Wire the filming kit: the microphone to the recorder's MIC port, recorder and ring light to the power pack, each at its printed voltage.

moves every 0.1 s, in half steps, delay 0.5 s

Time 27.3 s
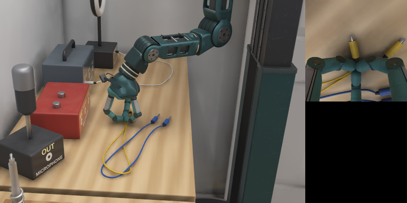C526 R483663543500600500592500539004t500491637i507504636m489507635e555601587

Rm492505502
Rm492504503
Rt500498500m493504503
Rm493504503
hold
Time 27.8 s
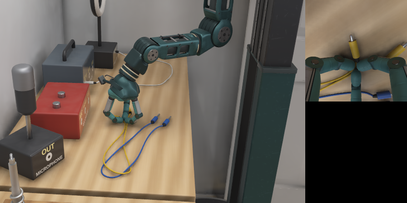C526 R483664543500600500591500541014t500484637i513508636m486508634e555601587

R503496500m494503504
R503488500
R500476500
R499466499m500500501
R500468500m503498499
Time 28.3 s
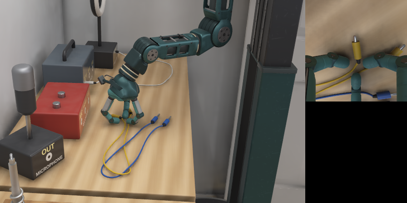C526 R483664543500600500591500541027t500478637i519511636m482511635e555601587

R500480500m504498498
R500490500
hold
hold
hold
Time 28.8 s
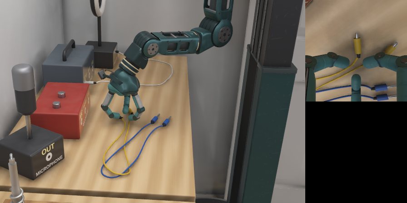C526 R484659543500600500591500541030t500478637i519511636m477513639e555601587

R500498500497508503500t500502500i498499500m503498500
R500496500496516507500t500501499i499499499m502499499
R500496500490526513500t500503498i496498498m504497497
R500494500486532517500t500500499i500500501m501500500
R501494499481538521500t500501499i498499499m502499499
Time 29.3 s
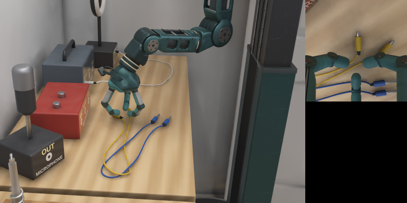C526 R484657543500600500591500541028t500478637i519511636m480511637e555601587

R500494497481540521500t500501501i500500501m500500501
R500494497480542517500t500500501i499499500
R497494497479542512500t500502499i496498498m503498498
R497494497480544508500t500501500i499500500m501500500
R499494496482546504500t500502499i498499499m503498499
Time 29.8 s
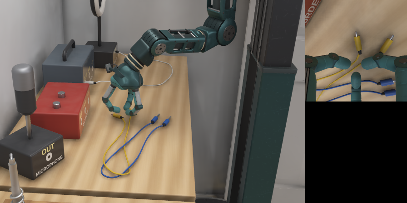C526 R483656543487599491597514517023t500480635i517510636m483510636e560600591

R497494494483546500500t500500501i500500501m499500501
R496494496485544496500i501501501m499501501
R494494494486546488500
R494494494490546481500
R496494493496546479500
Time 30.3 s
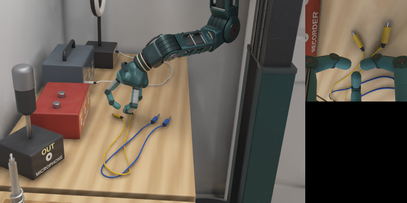C526 R482654542472594483594524476018t500482635i515509635m485509635e562600595

R494496494500546477500
R493498493505546473500
R493498496508544470500
R493498496509542472500
R494498497510538473500
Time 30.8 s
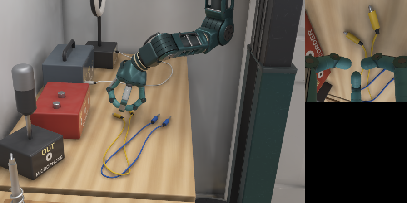C526 R482652541474595483580512442020t500482636i516509636m484509636e557601590

R496498499509530480500
R497500500507520487500
R500500500503510494500
R500500500501504499500
hold
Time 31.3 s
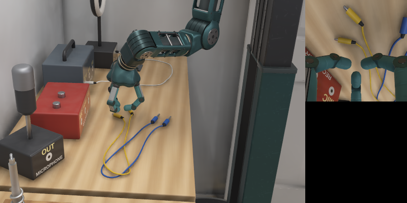C526 R480652540492600495552500415020t500482636i516509636m484509636e543600575

hold
R501504504497506500500
R503510509496516501500
R505518514491530503500
R508524517490538504500
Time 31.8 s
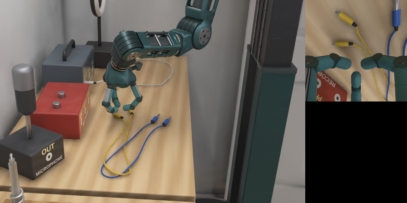C526 R480652540500600500541500409020t500482636i516509636m484509636e536597569

R510528521487544504500
R510528521487544504500
R508526520490538504500
R505526514494528503500
R504524507496516501500
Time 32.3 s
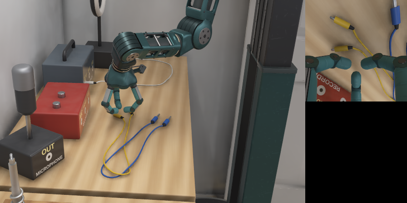C526 R481655542498600496527497404020t500482636i516509636m484509636e536598570

R501520501
R500514500500502500500
R500510500t500503500i498499500m502499500
Rt500505501i497498501m504498501
Rt500505500
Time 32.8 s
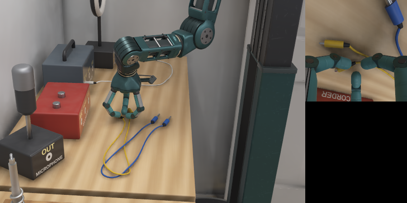C526 R483662546492599489495489401020t500482636i516509636m484509636e539599575

Rt500504500i501501501m504498500
Rt500502500i501500501
Rt500502499i497498499m503498498
Rt500501500i499500501m502499500
Rt500501499i499499500m502499499
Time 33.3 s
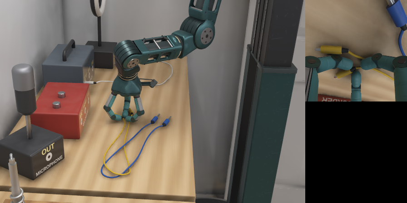C526 R483664546492599489493488401014t500486637i514508636m487508637e539599575

Rt500504497i495497497m506496496
Rt500508495i491495494m510494492
Rt500508495i490494494m511494492
Rt500508495
Rm511494492
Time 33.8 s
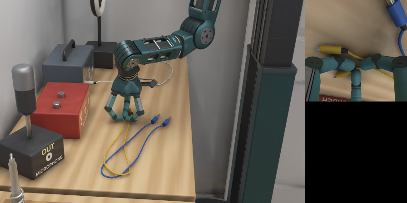C526 R483664546492599489493488401010t500488636i514508635m489506636e539599575

hold
Rt500508495i496498498
hold
R500496500
R499490501
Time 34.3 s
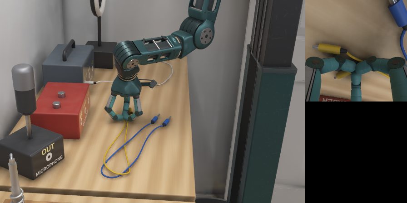C526 R483664546492599489493488401001t500490635i507504631m491505635e539599575

R499480504499498501500t500506497i499499500m508495495
R500470511499498504500t500504499i502501502m505497497
R498460530497494511500t500503499i503502502m504498498
R495454549497490520500t500504498i502501501m505497497
R495454566498486527500
